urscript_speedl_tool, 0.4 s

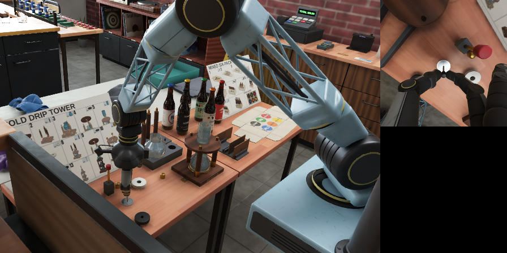R -140 705 879, -1 100 -1, -6 1 100, 8, tips 0 -17 176, 30 118 163, 0 15 178, -30 121 160. Base. Camera 772, 5 46 89, 99 -10 0

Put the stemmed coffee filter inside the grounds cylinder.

speedl(in_tool([0.000, 0.000, -0.014, 0.00, 0.00, 0.00]), a=5)
rq_move(255)
set_thumb([0.000, 0.003, -0.001])
set_index([0.000, -0.022, 0.017])
set_middle([0.000, -0.005, -0.002])
set_ring([0.000, -0.022, 0.017])
set_base([0.000, 0.000, 0.000])
